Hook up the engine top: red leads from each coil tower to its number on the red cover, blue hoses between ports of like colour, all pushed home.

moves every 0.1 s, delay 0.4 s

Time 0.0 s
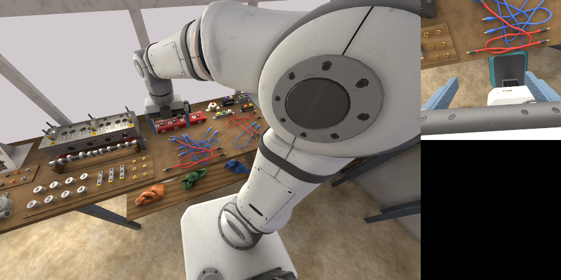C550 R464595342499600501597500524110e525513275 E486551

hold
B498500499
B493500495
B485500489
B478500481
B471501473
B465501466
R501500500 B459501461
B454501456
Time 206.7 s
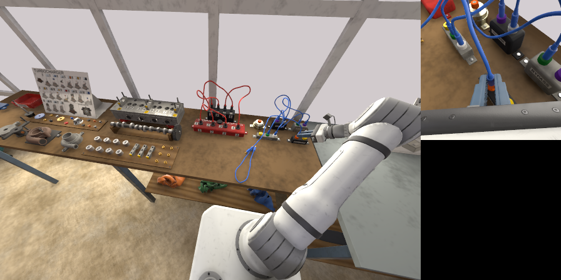C549 R631652388445566551567499574011e608557311 E510550

R498499501499499500500
R499497501
hold
R499497501501500501500
hold
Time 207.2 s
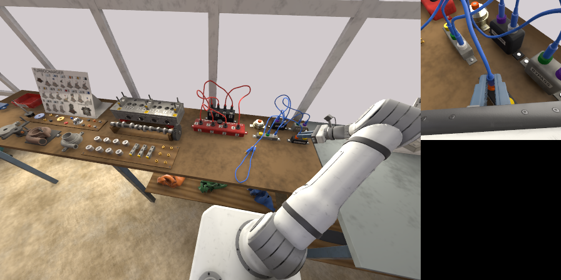C549 R630652387443565551567500574011e607557310 E510550

hold
R499497501501500501512
hold
hold
hold
R501498499500500500503
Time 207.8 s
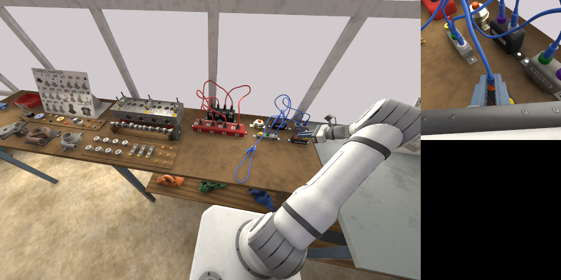C550 R630652387443565550566500575015e607557310 E510550

R507488492499501499500
R513476484497504497500
R506471474492511492500
R493473466486517487500
R478483459482521486500
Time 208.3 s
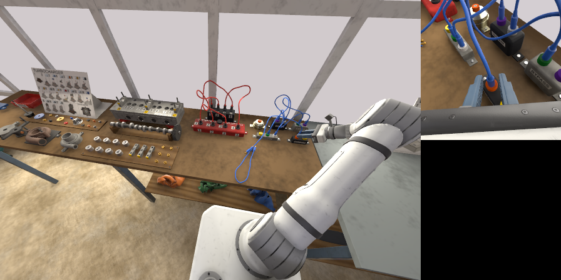C550 R631650386443565551567500574026e607556308 E510550

R470495456481523487500
R463502457480524490500
R458503462480525492500
R455502473481525494500
R455502483483525496500
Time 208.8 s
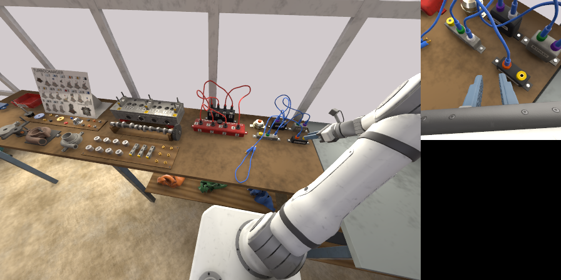C549 R626639368474586545587500549026e586531294 E510550

R454502488483525498500
R452501489484526499500
R449500492484528501500
R446500498484531503500
R445500508484534505500
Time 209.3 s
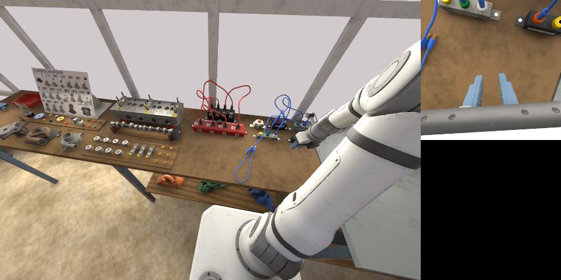C549 R602640354499598520600500505026e564520286 E510550

R447501521486536507500
R452505530488537508500
R458515532490537509500
R465524527492534510500
R477528517495526508500
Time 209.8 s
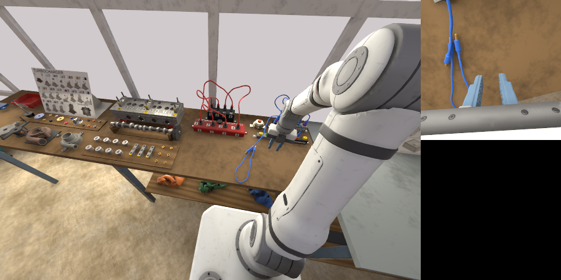C549 R573640357496600493586500449026e555521294 E510550

R488525508498517505500
R495514503499508503500
R499504501
hold
hold
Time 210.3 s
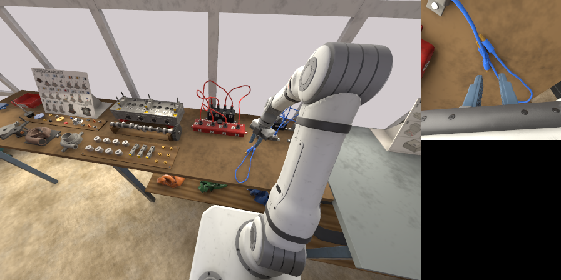C550 R558652368478597487549500413026e556530310 E510550

hold
R500504501498498505494
R499510502494496511500
R498516502492495514500
R497518501492495513500
R495519498495496508500
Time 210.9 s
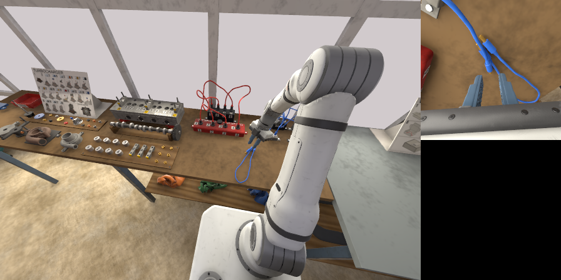C549 R558653368474596486548500412026e557531313 E510550

R494519496
R495512497
R497505499500500500480
hold
R500500500
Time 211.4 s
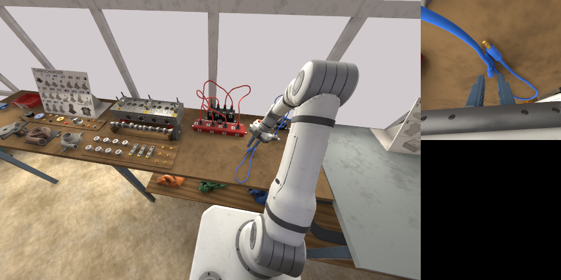C550 R556662368460588474554500416020e562542324 E510550

hold
hold
hold
R500497500501500500500
R502484502503499497500
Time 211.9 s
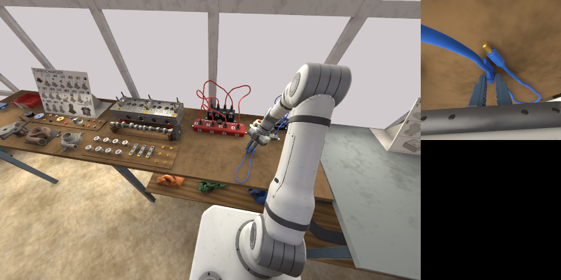C549 R555664368460588474555500416011e562542325 E510550

R504471504505498492500
R508464511511495484500
R512462518517492477500
R515462524519491474500
R517464528520491474500
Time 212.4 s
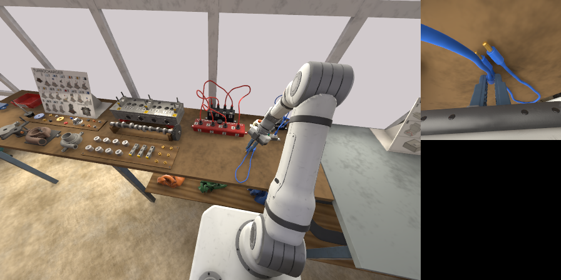C550 R555660368463590476555501417011e560537320 E510550

R520470536522491475500
R522477540523492476500
R521486540521493479500
R518493538519493481500
R517497538518493483500
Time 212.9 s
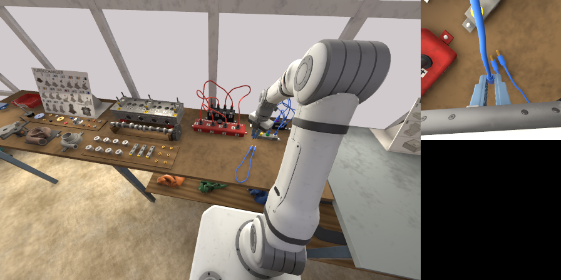C549 R564639383510599509568500427011e549525303 E510550

R517498539517494486500
R518499540515495488500
R519506541510497492500
R519515541
R515523529501500499500
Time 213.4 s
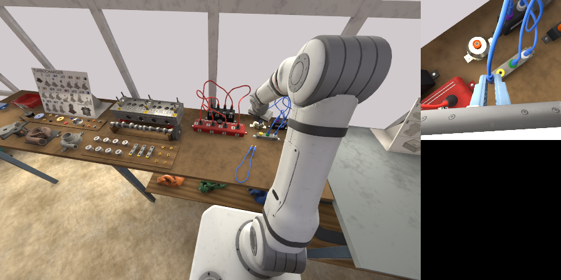C549 R573634401535583542576500436011e547526306 E510550

R508527514
R503519503
R502508500
hold
hold
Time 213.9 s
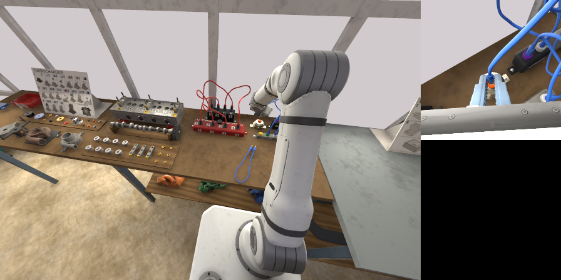C550 R581642420541574553579500439011e550536320 E510550

hold
hold
hold
hold
R501500499
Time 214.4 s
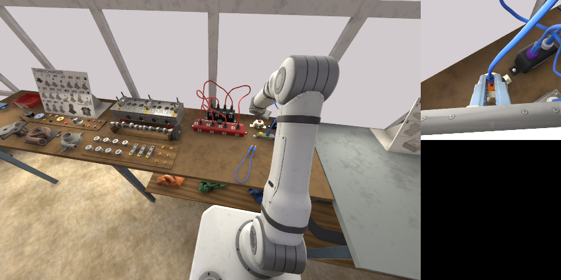C550 R581644420541574553579500439011e550537321 E510550

hold
hold
hold
R498502500501500499500
R496505500502500498500
R496508500
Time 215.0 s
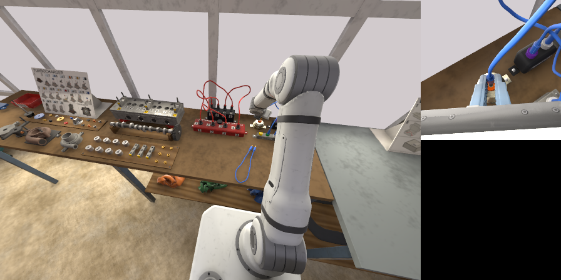C549 R582644420541574553579500439011e550537321 E510550

R498509499
R500510498
R500512498499500501500
R499515499496500503500
R499516498495500504500
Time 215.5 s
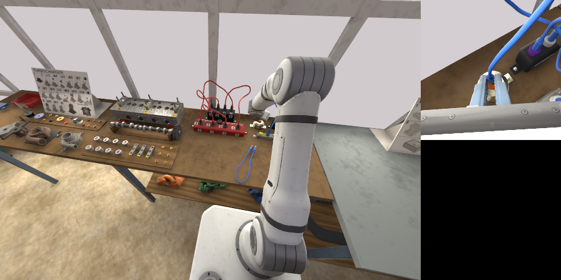C549 R580647420543573554579500438011e550538323 E510550

R500520498494499504500
R500522497494499504500
R499518497498500501500
R499518497501500498500
R499519497498500500500
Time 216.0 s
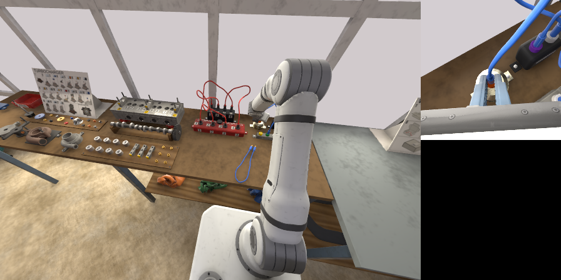C549 R581650420541575552579500439011e550540325 E510550

R499518497494500504500
R499508499496499503500
R499498500499499500500
R499496501501500500500
R499495501501500500500
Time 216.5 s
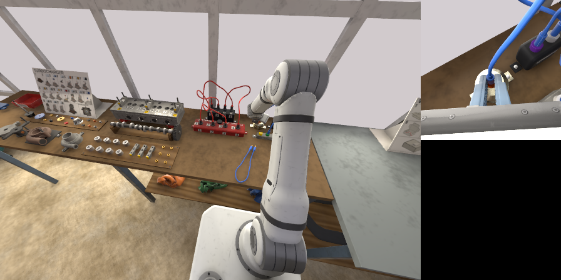C549 R581650421542573553579500438011e550540326 E510550

hold
hold
R499495501501500500512
hold
hold
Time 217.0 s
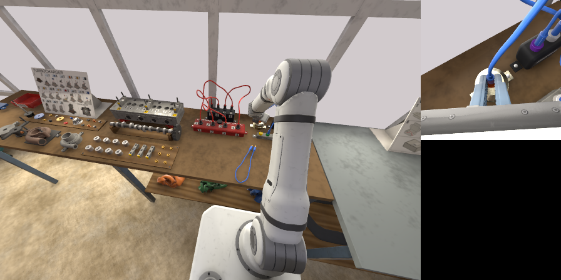C550 R581650420542574553579500438011e550540324 E510550

hold
R499499498
R493486490
R486471481500500500506
R479459474
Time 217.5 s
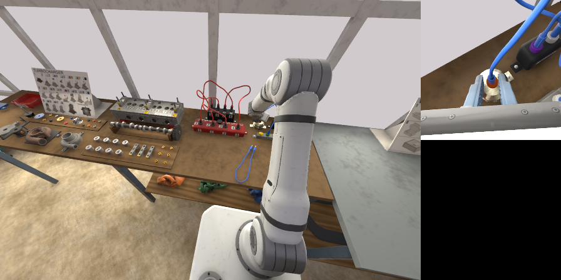C549 R580649420542573554579500438023e550539324 E510550

R477457471499500500500
R482468474494500504500
R487482480489499508500
R489490485486499510500
R487494484484498512500
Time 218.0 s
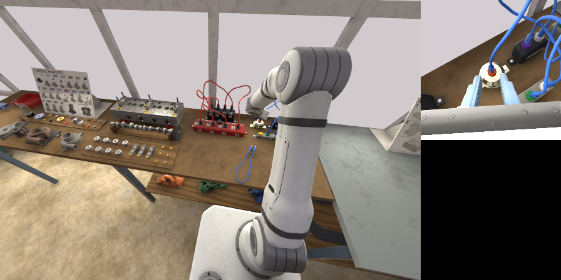C549 R572634410542573554579500439029e545528310 E510550

R484498481480495514500
R482500479478493516500
R480502476475489517500
R479501471471484517500
R480500467468478516500
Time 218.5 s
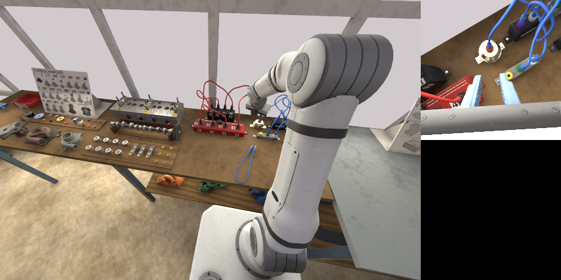C549 R565627400525591533581499442029e546524302 E510550

R484500465469473513500
R489502465471470508500
R494505467473467503500
R498509472476465500500
R501513477480463498500
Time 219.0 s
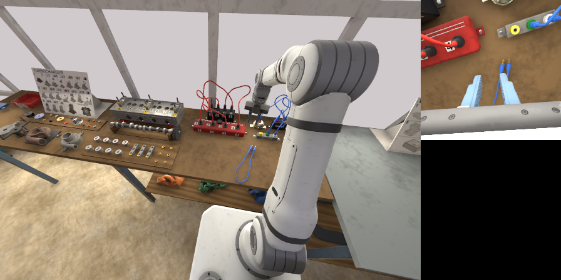C550 R555628384496599484596500473029e549529310 E510550

R502515481483462495500
R503516485487461494500
R503516489490460493500
R504515491492459493500
R503514493494459493500
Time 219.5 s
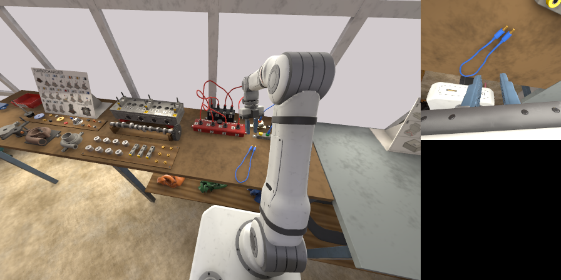C549 R554633370521584450592500538029e543535320 E510550

R503514495496459494500
R502514497498459494500
R501514499499459495500
R500514500500459496500
R499513501501458497500
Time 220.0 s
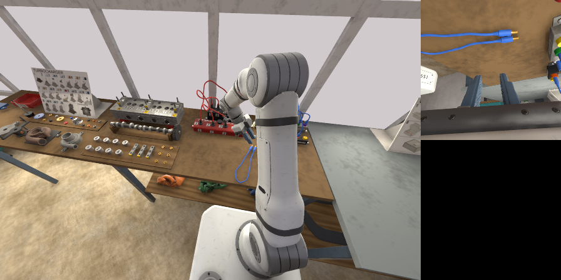C550 R556643365566571477533500594029e531534317 E510550

R498513502501458498500
R497513504501459499500
R498514505500465499500
R499516504500474499500
R500514504500483500500
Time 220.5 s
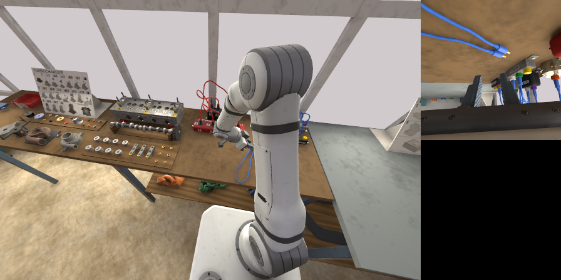C549 R555650366568566532457500590029e528528308 E510550

R500507503
R500501501
hold
hold
hold
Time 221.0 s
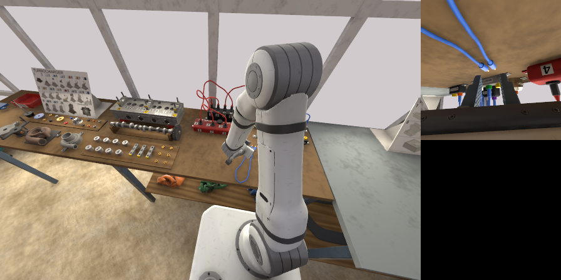C550 R555656367553566553429501571029e530529309 E510550

R500500500500500500489
hold
hold
hold
R501500501500499500500
R505505506500496500500
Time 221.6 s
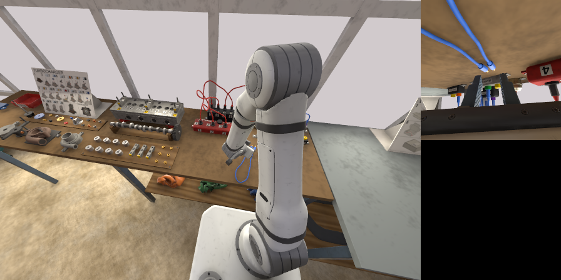C549 R555656367553566553429500571025e530529309 E510550

R509512511500493501500
R510515513500493501500
R509515511500494501500
R506513508
R504510505
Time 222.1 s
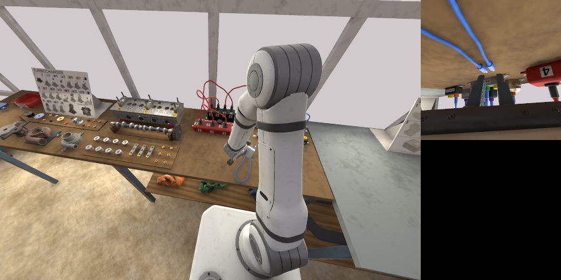C550 R557660370549567556425500566018e532530312 E510550

R502506502
R501503501500500500482
hold
hold
hold
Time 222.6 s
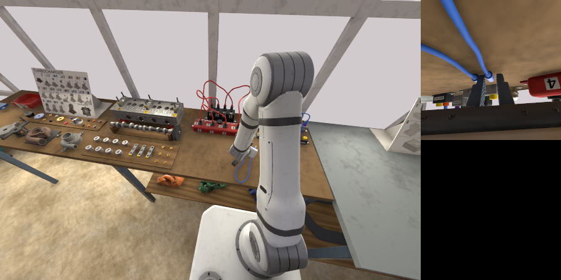C550 R560665373547567558422500563018e535535319 E510550

R500499500
R501490499499503501500
R503481497497507503500
R503482496494514506500
R503489495491520509500
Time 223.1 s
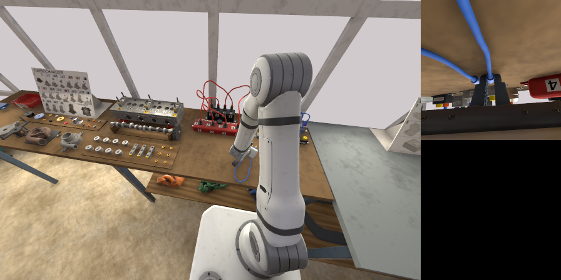C550 R560665373546567558422500563011e535535319 E510550

R501494496490522512500
R500494495490523514500
R500493495491525515500
R499494496492526516500
R498494496494527518500
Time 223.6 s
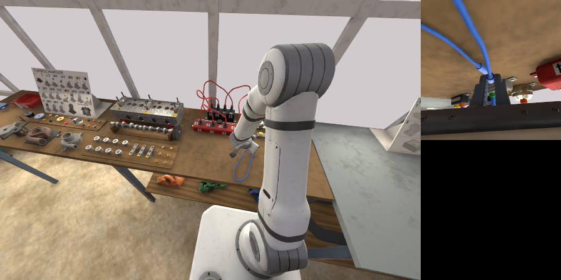C550 R561658372549581533445499584011e537528310 E510550

R497492497496528519500
R497491498498528519500
R497492500499528519500
R497492501501527519500
R498491503504527519500
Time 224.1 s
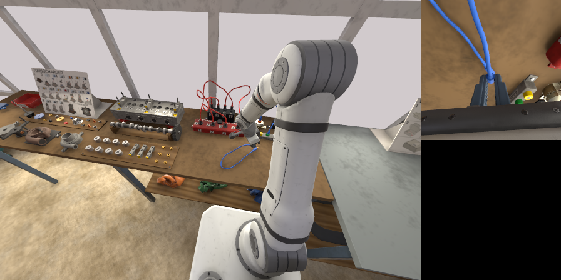C549 R561654370532595505487499599011e543527308 E510550

R499491504506528518500
R500492506507528517500
R501493507509527517500
R502493508511527516500
R504493509512527514500
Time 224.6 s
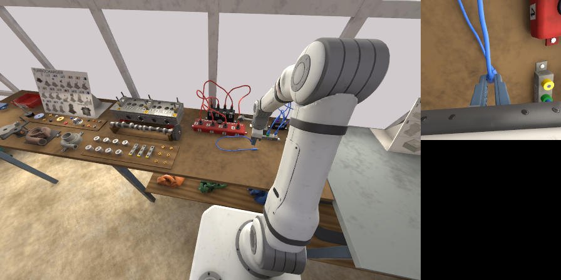C549 R560649372498600502538499593011e551525305 E510550

R505494511514527513500
R506495512515526511500
R506496510514524509500
R506496509512521507500
R507496509512519505500
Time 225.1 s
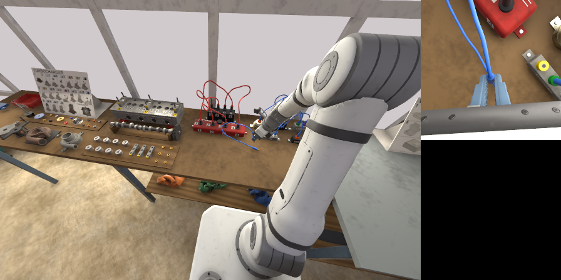C550 R562646377477592533581499558011e556523298 E510550

R507496509511517504500
R507497508511516503500
R511498510510515502500
R524501520507510501500
R534505531
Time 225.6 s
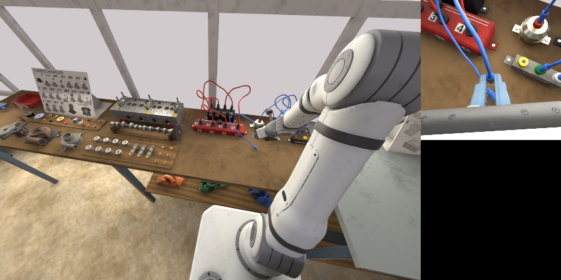C549 R566644381485579559597499525011e557522295 E510550

R529510532
R516512524
R506507512
R502502504
hold
